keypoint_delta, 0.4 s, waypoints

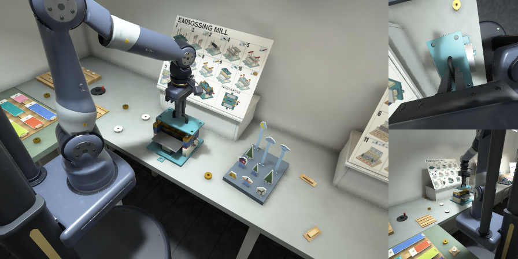R -22 536 689, 0 100 0, -54 0 -84, 11. Base. Camera 702, 3 66 75, 100 -5 0

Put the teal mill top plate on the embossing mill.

R500500502495501491506501509 B500500500
